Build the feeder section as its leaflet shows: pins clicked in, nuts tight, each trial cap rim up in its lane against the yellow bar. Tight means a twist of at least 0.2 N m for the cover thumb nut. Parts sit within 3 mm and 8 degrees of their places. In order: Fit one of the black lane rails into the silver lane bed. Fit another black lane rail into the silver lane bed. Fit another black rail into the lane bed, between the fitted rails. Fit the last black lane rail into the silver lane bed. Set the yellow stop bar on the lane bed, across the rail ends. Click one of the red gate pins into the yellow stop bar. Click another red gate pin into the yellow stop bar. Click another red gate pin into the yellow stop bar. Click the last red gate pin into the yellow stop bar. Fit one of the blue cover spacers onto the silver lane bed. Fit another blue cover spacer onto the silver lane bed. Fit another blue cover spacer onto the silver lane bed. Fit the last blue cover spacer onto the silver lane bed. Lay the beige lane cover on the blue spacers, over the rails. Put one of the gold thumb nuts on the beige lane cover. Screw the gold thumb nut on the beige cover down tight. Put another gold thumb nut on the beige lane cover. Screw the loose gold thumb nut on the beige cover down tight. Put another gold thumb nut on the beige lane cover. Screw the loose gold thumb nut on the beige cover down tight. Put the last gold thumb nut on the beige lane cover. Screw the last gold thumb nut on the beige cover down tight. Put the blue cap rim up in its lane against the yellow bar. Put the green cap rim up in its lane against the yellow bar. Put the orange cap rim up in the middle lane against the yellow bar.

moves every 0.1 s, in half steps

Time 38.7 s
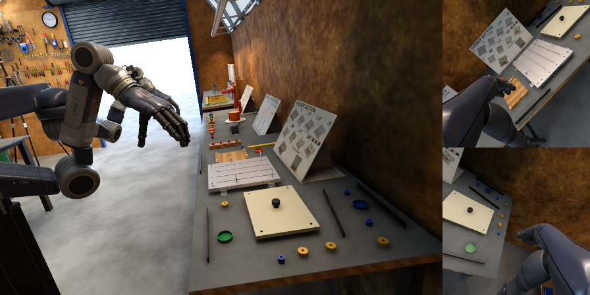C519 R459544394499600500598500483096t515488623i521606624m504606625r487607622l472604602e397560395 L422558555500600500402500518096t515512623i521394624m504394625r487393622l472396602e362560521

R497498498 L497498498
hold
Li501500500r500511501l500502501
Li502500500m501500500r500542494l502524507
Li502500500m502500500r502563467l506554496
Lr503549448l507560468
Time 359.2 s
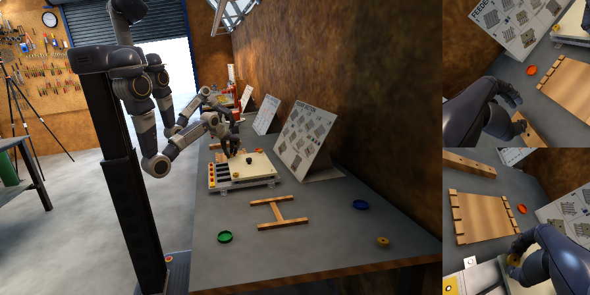C519 R496614539500600500571500571017t512530624i524560625m507563625r491541557l479541552e424588471 L495596611500600500404500529027t515474624i524432626m506432625r490459566l479461559e422587582

R499498497500534500500t508529489i497487495m499485494l500501499
R500498496500536500500t509531488i497486495m499484493r499502499
R500498496500534500500t510530487
R500498496500530500500t511530487i497486494
R502498497500530500500t513529488m499484492
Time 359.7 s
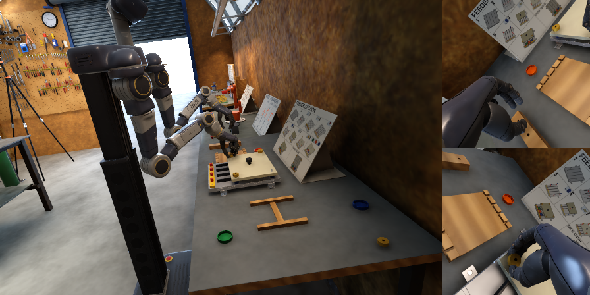C519 R496614540500600500588500547014t509532623i525559625m506563625r490543556l478542551e424588471 L495596611500600500404500529027t515474624i524432626m506432625r490459566l479461559e422587582

R502498497500530500500
R502498497500530500500t515529488
R501498494498532499500
R501498494498526499500
R501498494500514500500t516530487
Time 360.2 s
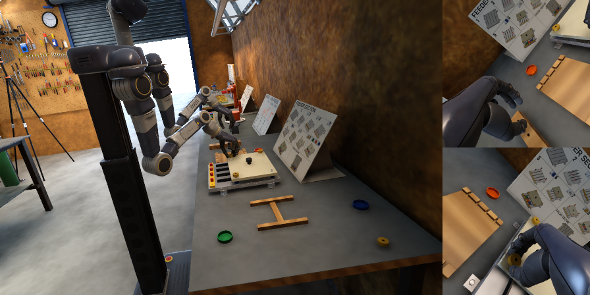C519 R496614540500600500597500523014t509532623i525558625m505563625r490543556l478542551e425588473 L495597611500600500404500529027t515474624i524432626m506432625r490459566l479461559e422587582

hold
Rt517530487m500483492
hold
R499498497500500500500t518530487i496487494
hold
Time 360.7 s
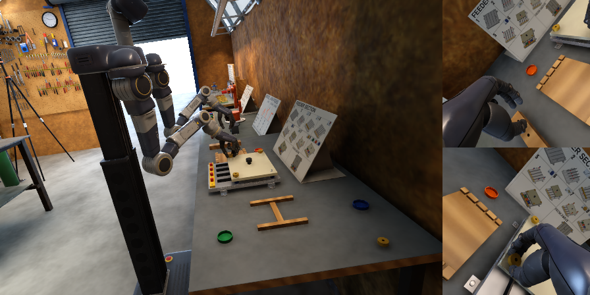C519 R496614540500600500597500522014t510532624i525558625m506563625r490543556l478542551e425588473 L495596611500600500404500529027t515474624i524432626m506432625r490459566l479461559e422587582

hold
hold
R498498499500500500500t518531486i496486494
hold
hold
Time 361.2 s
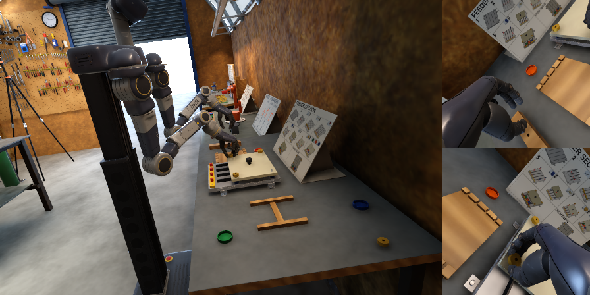C519 R496614540500600500597500523015t512531624i525558625m506563625r490543556l478542551e425588473 L495596611500600500404500529027t515474624i524432626m506432625r490459566l479461559e422587582

hold
Rt513522492i496490496m500488495
Rt504507499i499497499m500496499
Rt500499500i500501500m500501500
Rt500498500i501502500m500502500
Rt500498500i500504500m500503500
R498500496t500496500i500505500m500504500
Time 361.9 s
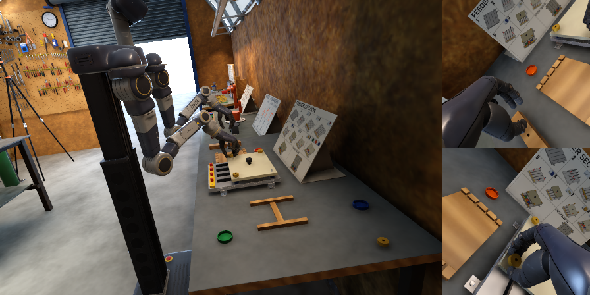C519 R496614540500600500597500523021t512528624i526561625m506567626r490543556l478542551e425588473 L495596611500600500404500529027t515474624i524432626m506432625r490459566l479461559e422587582

Rt502490499i500513500m500509499r500499502l500499501
Rt502492500i499511501m500506500r500498506l501498505
Rt502496500r500499505l500499504
Rl501498504
Rt501501500i499500500r500498503l501498503
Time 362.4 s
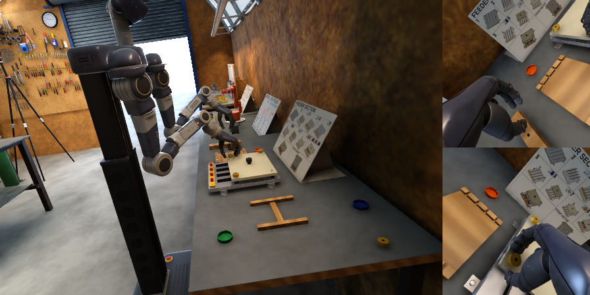C519 R496614540500600500597500522039t514520624i525573626m506574626r490541561l478540556e425588473 L495596611500600500404500529027t515474624i524432626m506432625r490459566l479461559e422587582

Rr500498504l501499503
hold
Rr500500502
Rr500501501l500501501
R498498499500498500500t501501500i500498499m500499499r500501501
R500498496500488500500t501505499i500496499m500497499r500501500
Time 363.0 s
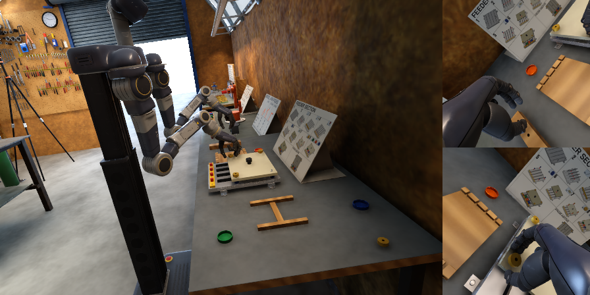C519 R495614540500600500597500523038t515521624i524573625m506574625r490540566l479539559e425588473 L495596611500600500404500529027t515474624i524432626m506432625r490459566l479461559e422587582

R503498495500476500500t501500500i500499500m500499500
R500498496500468500500t500505500i500498500m500497500
R499498497500466500500t500498501i500502501m501500501r500500501
R499498497501466498500
R498498499501466498500m500501500
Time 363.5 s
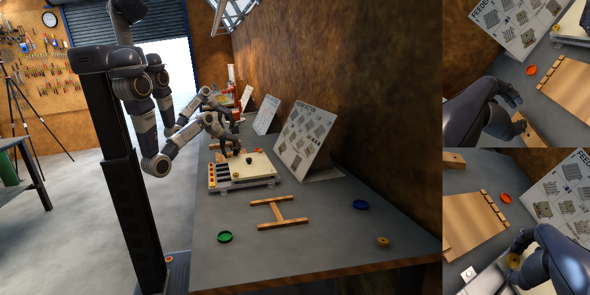C519 R496614539500600500587500549035t515522624i524572626m507572626r490540566l479539559e424588471 L495596611500600500404500529027t515474624i524432626m506432625r490459566l479461559e422587582

R498500496500466500500
R498500496500466500500
R499500497500466500500
R498498499500466500500
R498498499500466500500
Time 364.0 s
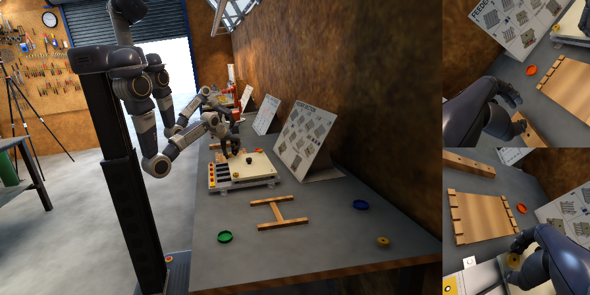C519 R496614539500600500567500575036t515521625i524572626m506572625r490540566l479539559e425588471 L495596611500600500404500529027t515474624i524432626m506432625r490459566l479461559e422587582

R499500497500468500500
R499500497500468500500
R497498498500470500500
R498498499500482500500
hold
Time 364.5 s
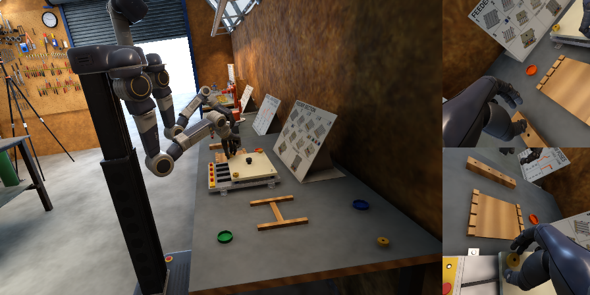C519 R496614539500600500545500590036t515521625i524572626m506572625r490540566l479539559e427588473 L495596611500600500404500529027t515474624i524432626m506432625r490459566l479461559e422587582

hold
Rt500506500i500493500m500495500
hold
Rt500506500i500493499m500495500
Rt500505500i500493499m500495500
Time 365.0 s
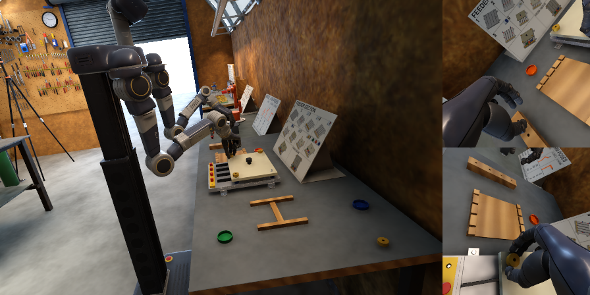C519 R496614539500600500545500590025t515527625i524565626m506567625r490540566l479539559e427588473 L495596611500600500404500529027t515474624i524432626m506432625r490459566l479461559e422587582

Rt500505500i500494500m500495500
Rt500500499i500498500m500495500
Ri499501500m500495500
Rt500504499i499497499m500499499
Rt501517496i499491497m500495497r500500498l500500499
Rt502526492i498487496m500491495r500500497l501500497
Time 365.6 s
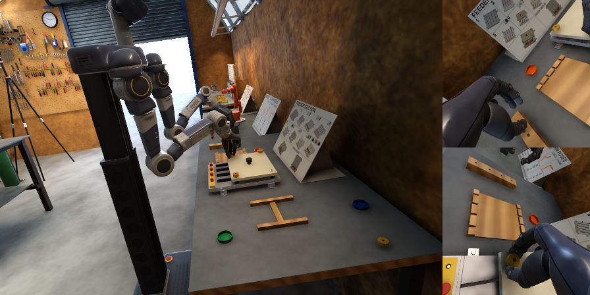C519 R496614539500600500545500589019t515528624i524562625m506562625r490540566l479539559e427588473 L495597611500600500404500529027t515474624i524432626m506432625r490459566l479461559e422587582

Rr500500497
Ri498487496r500500497l501501497
Rm499491496r500500497
R497498498500512500500r500500497l500500498
R497498498500524500500t503523493r500500497l500500498
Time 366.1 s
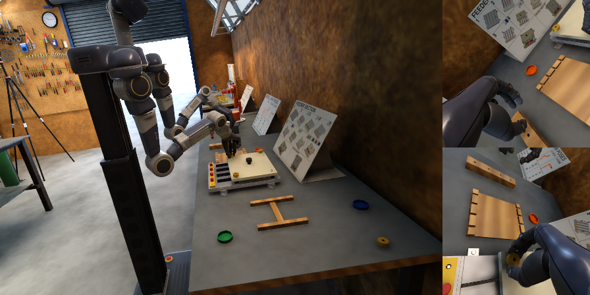C519 R496614539500600500548500588017t514530624i524562626m506561625r490540561l479540555e427588473 L495596611500600500404500529027t515474624i524432626m506432625r490459566l479461559e422587582

R498498499500526500500
R498498499501526498500t505522493r500501497l500501498
R499500497501528498500t507524492m500490496l500501498
R499500497500530500500t508527490i497486495m500488495
R499498497500532500500t510530488i497485494m499486494r500501499l500501499
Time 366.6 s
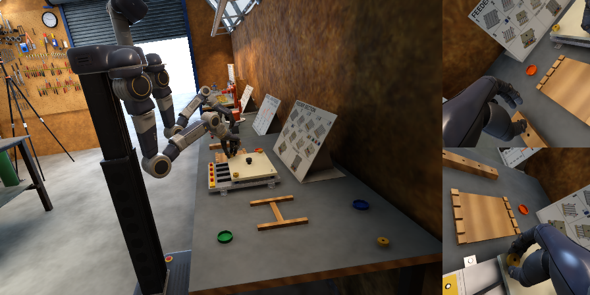C519 R496614539500600500569500573016t510530624i524560625m507562625r490541557l478541552e424588471 L495596611500600500404500529027t515474624i524432626m506432625r490459566l479461559e422587582

R499498497500534500500t511531487i497484494m499485493
R499498497500534500500t512532487r500501499
R499498497500534500500t513532487i496486494r499501499
R500500496500532500500m498483492
R500500496500530500500
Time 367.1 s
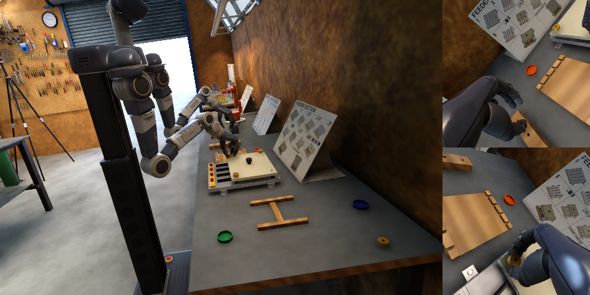C519 R496614540500600500587500549015t513531624i524558625m506564625r490542556l478542551e424588471 L495597611500600500404500529027t515474624i524432626m506432625r490459566l479461559e422587582

R501498494500530500500
R503498495500530500500
R503498495498532499500
R503498495498530499500t513530487m501483492
R503498495500520500500
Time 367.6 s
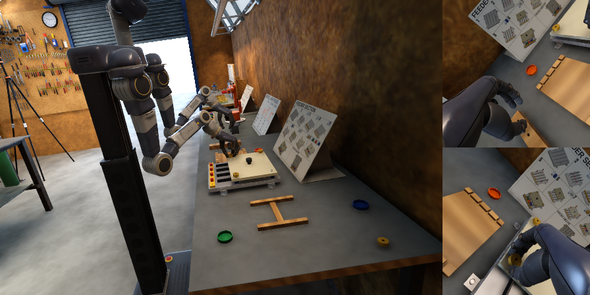C519 R495614540500600500597500524014t510532624i524557624m505563625r490542556l478542551e426588473 L495596611500600500404500529027t515474624i524432626m506432625r490459566l479461559e422587582

hold
Rt516531487
hold
R499500497500500500500
Rt517531486
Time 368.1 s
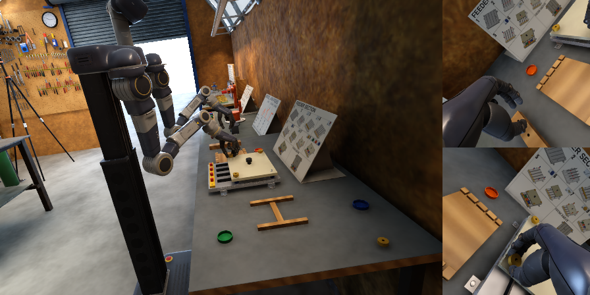C519 R496614540500600500598500522014t510531624i524557624m505564625r490542556l478542551e426588473 L495596611500600500404500529027t515474624i524432626m506432625r490459566l479461559e422587582

R499498497
Rt518531486i496487495m500482491
R498500499500500500500
hold
hold
Rt519531486m499481491
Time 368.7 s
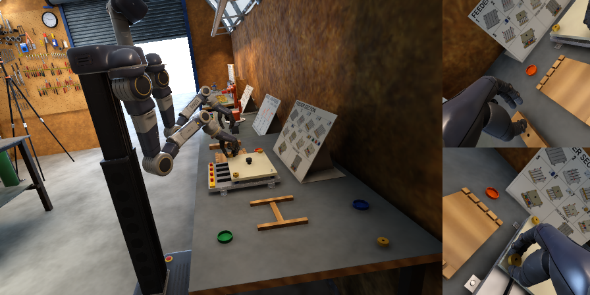C519 R495614540500600500597500523015t511531624i524558625m506564625r490542556l478542551e426588473 L495596611500600500404500529027t515474624i524432626m506432625r490459566l479461559e422587582

Rt514529488i497488495m499483492
Rt507513496i499494498m500492497
Rt485486504i501503501m501501501
Rt485484505i501505501m501504501
Rt486485503i501506501m500505500
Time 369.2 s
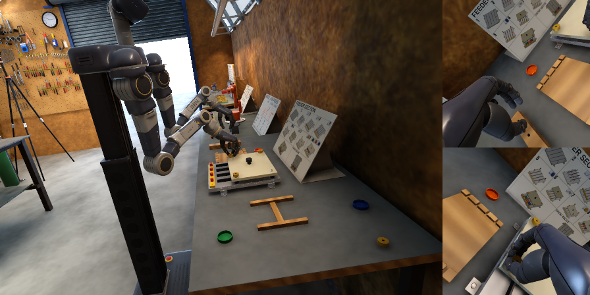C519 R496614541500600501597500522010t522536623i524558625m506565626r490542556l478542551e426588474 L495597611500600500404500529027t515474624i524432626m506432625r490459566l479461559e422587582

Rt490489501i500506500m500504499
Rt495489499i500512500m500509499r500498502l500499501
Rt500491500i500514500r500499504l501498505
R498498499t502495500i500510500m500503500l500499503
Rt503499501i500503501r500499506l501499505
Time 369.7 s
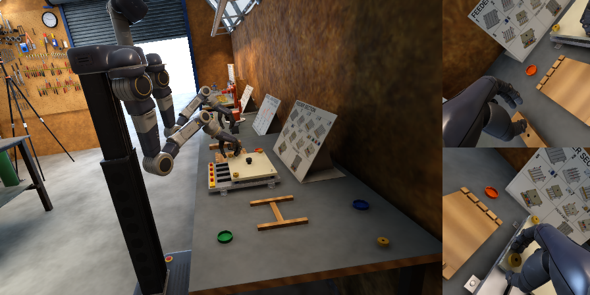C519 R496614540500600500598500522040t513520624i524574625m506575625r490541560l478540555e426588473 L495597611500600500404500529027t515474624i524432626m506432625r490459566l479461559e422587582

Rl501499504
Rr500499505
Rr500500502l500500502
Rr500500501l500500501
hold
Ri500499500
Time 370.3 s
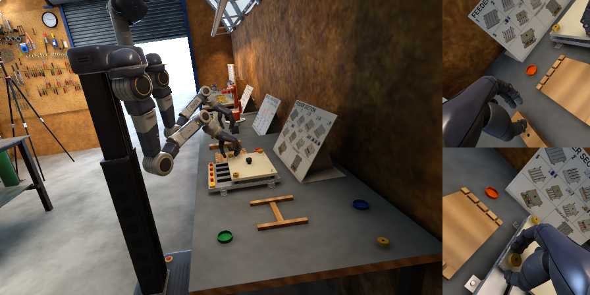C519 R495614540500600500597500522039t515520625i524574626m506574625r490540566l479539559e426588473 L495596611500600500404500529027t515474624i524432626m506432625r490459566l479461559e422587582

R500496496500502500500
R501492494500504500500
R502476492
R500454488
R501444463500498500500
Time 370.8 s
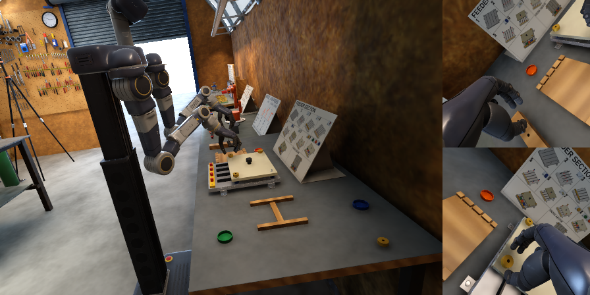C519 R496607538500600500598500521038t515520625i524573626m506574625r490540566l479539559e427588475 L495597611500600500404500529027t515474624i524432626m506432625r490459566l479461559e422587582

R504448430498496499500
R506458406500494500500
R508468396500494500500
R509476394500494500500
R508482396500494500500
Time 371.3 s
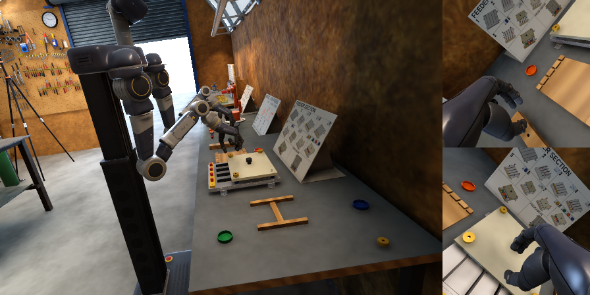C519 R498598512500600500597500526038t515520625i524573626m506574625r490540566l479539559e421588467 L495596610500600500404500529027t515474624i524432626m506432625r490459566l479461559e422587582

R508488400500494500500
R507494409498496499500
R506498422498496499500
R504502435
R502506453500498500500
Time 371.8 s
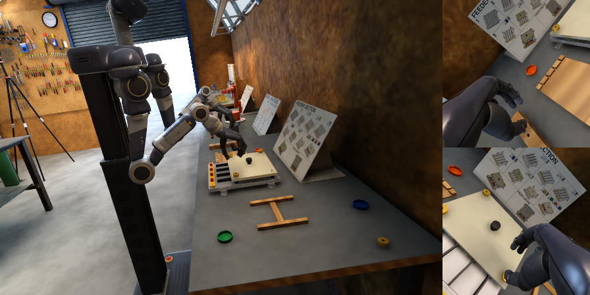C519 R500597490500600500595500530038t515520625i524573626m506574625r490540566l479539559e413588462 L495596611500600500404500529027t515474624i524432626m506432625r490459566l479461559e422587582

R501510470
R500508484
hold
hold
hold
B503497500
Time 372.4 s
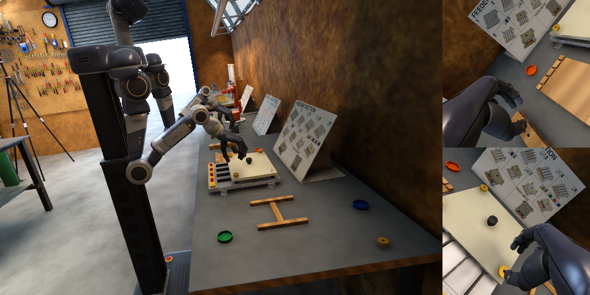C519 R500598488500600500595500530038t515520625i524573626m506574625r490540566l479539559e412588462 L495596611500600500404500529027t515474624i524432626m506432625r490459566l479461559e422587582

B511489500
B522480500
R505504491 B531471500
R509506489501500503500 B538465500
B542460500
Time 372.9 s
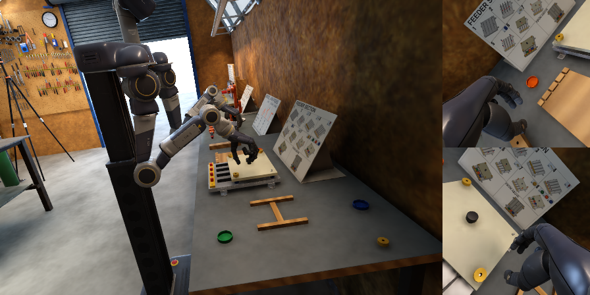C519 R513598476500600500595500530038t515520625i524573626m506574625r490540566l479539559e425588451 L508596599500600500404500529027t515474624i524432626m506432625r490459566l479461559e435587570

B544459499
B543459499
B539463500
B533468500
B526476500
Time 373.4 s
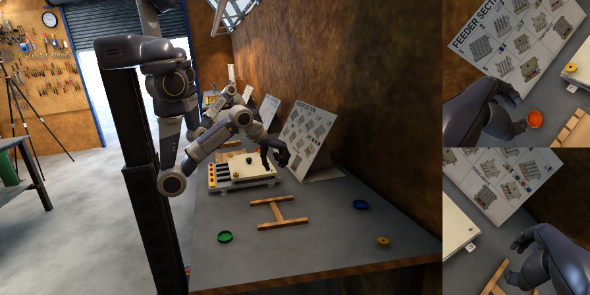C519 R537599456500600500595500530038t515520625i524573626m506574625r490540566l479539559e448588431 L532596579499600500404499529027t515474624i524432626m506432625r490459566l479461559e459587551

B517484500
hold
hold
hold
hold
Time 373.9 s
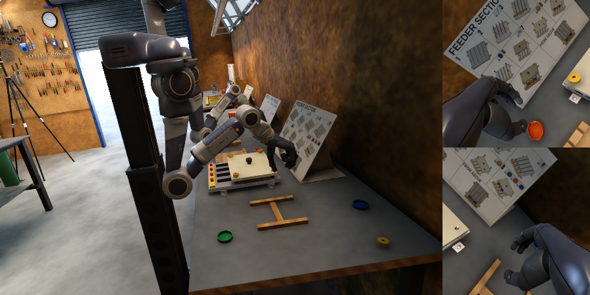C519 R540598453500600500595500530038t515520625i524573626m506574625r490540566l479539559e453587427 L535596576500600500404500529027t515474624i524432626m506432625r490459566l479461559e463587547

hold
hold
hold
hold
hold
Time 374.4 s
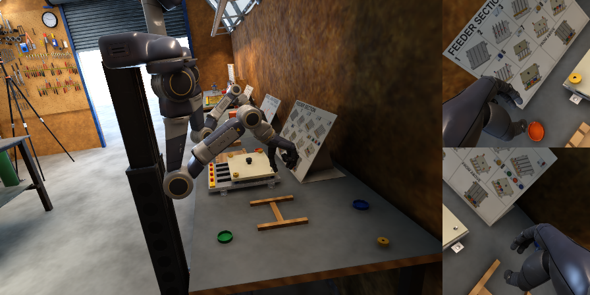C519 R541598453500600500595500530038t515520625i524573626m506574625r490540566l479539559e453588427 L536596576500600500404499529027t515474624i524432626m506432625r490459566l479461559e463587547

hold
R512494479t500501500m500499501
R530490457
R544494440m500499500
R552502428
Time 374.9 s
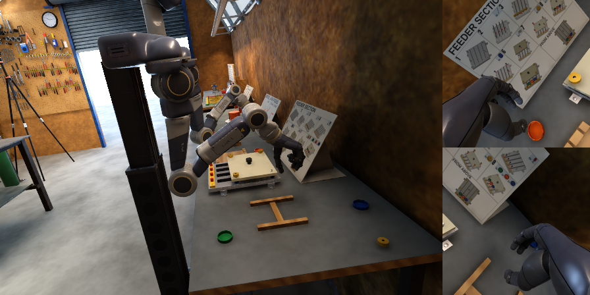C519 R547597445500600500595500530037t515521625i524573626m506573626r490540566l479539559e459588432 L536596576500600500404500529027t515474624i524432626m506432625r490459566l479461559e463587547

R557508420
R558510418
R557512420
R557516420
R558518421498498499500
